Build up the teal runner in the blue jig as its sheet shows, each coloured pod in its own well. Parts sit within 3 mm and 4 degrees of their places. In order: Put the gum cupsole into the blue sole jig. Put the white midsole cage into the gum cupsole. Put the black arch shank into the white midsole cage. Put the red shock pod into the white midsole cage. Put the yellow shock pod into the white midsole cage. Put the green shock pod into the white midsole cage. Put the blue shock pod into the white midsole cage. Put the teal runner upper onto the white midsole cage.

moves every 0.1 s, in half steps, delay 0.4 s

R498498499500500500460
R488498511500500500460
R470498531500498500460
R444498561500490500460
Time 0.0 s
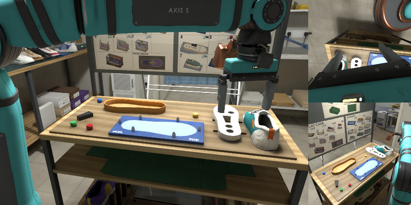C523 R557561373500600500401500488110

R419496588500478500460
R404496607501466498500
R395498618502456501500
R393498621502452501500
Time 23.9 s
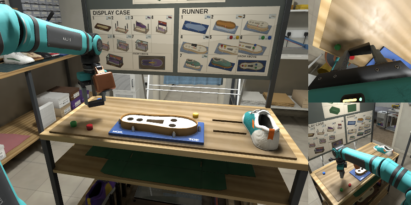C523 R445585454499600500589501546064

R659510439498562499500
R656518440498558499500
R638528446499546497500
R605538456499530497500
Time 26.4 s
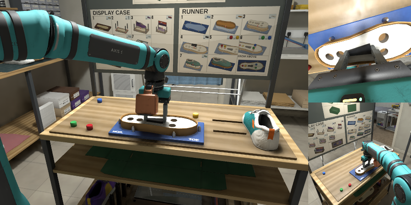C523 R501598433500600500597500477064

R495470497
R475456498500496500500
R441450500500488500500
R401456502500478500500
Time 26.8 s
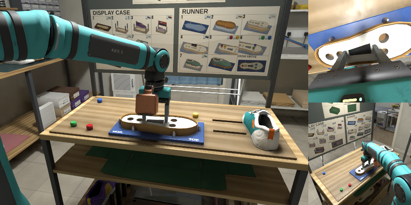C523 R501598433500600500597500477076

R369466503500470500500
R350478503500464500500
R341488502500460500500
R339496502502458501500
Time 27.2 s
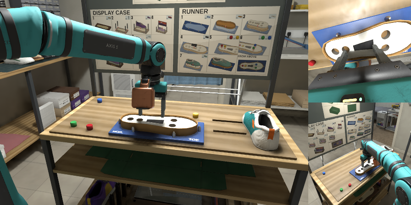C523 R493591434500600500598500482076

R339502502502458501500
R340510503501460503500
R345520504501462503500
R367532502501468503500
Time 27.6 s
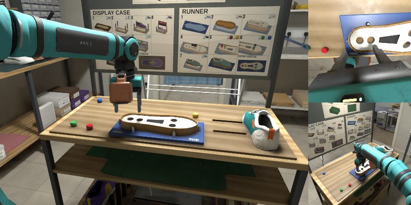C523 R469588435501600500600499503076

R402542500
R441538500
R469526499
R487512498499498502500
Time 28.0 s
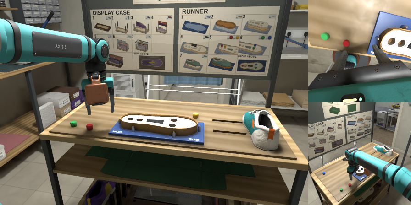C523 R444591435501600500597499525076

hold
hold
hold
hold
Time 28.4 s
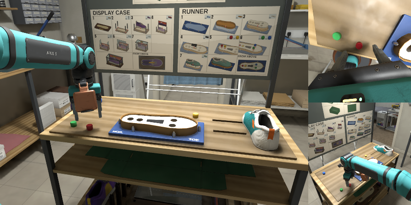C523 R436596436500600500596500529076

hold
R501498498
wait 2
R501518498500500500466
R501538498
R501546498
R501540498
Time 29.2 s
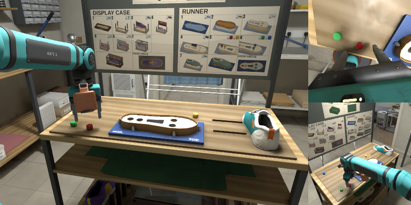C523 R436596436500600499596500529076

R499524497
hold
hold
hold
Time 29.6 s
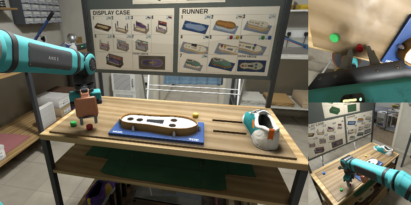C523 R436603436500600499596500529042

R501498498503500499473
hold
hold
R500500500500500500500
R500496500
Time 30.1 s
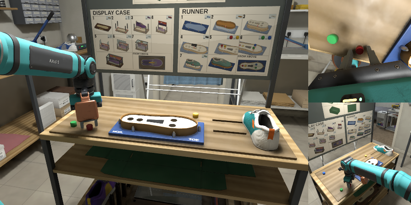C523 R436604436500600499596500529042

R503474499
R510446499
R536418500
R567406503
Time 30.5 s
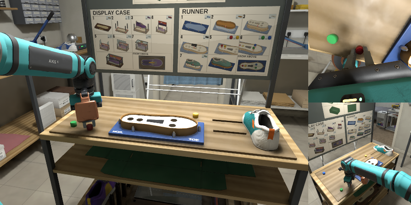C523 R436604436500600500596500529023

R607422505
R638448509
R654476509
R657496509
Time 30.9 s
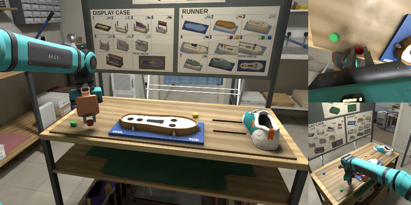C523 R441594436500600500596500529023

R633514505
R599524502
R558520499
R527512499
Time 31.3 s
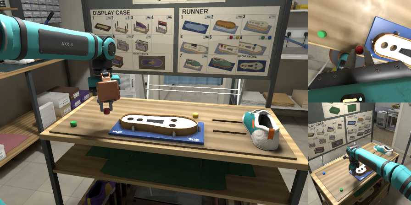C523 R461588438499600500596501529023

hold
hold
hold
R500512500
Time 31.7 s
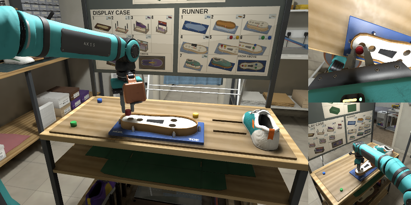C523 R476591438500600500596500529023

R500524500
R500534500
R498536499
R499526497
